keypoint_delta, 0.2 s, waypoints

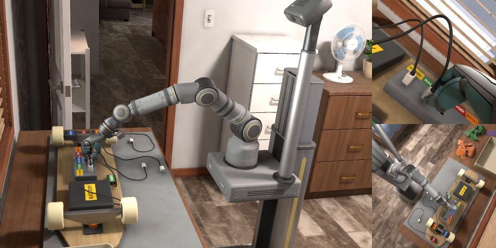R -296 765 1431, -7 98 -16, -96 -11 -25, 3, tips 13 26 104, 14 46 106, 5 38 53. Base. Camera 842, 3 38 92, 100 -8 0

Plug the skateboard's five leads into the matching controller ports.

R500510500497500500506501502t505537480i509462473m500500500 B500500500
